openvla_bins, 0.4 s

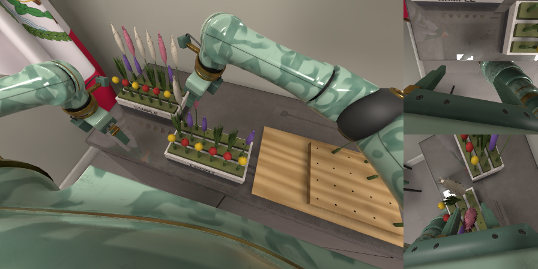R -22 -114 491, -29 32 90, 50 -75 43, 47. L -284 -10 508, 3 45 89, 85 46 -27, 110. Base. Camera 637, 0 -50 -86

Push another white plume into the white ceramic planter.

152 137 123 128 129 130 108 128 128 128 128 128 128 255 128 128 128
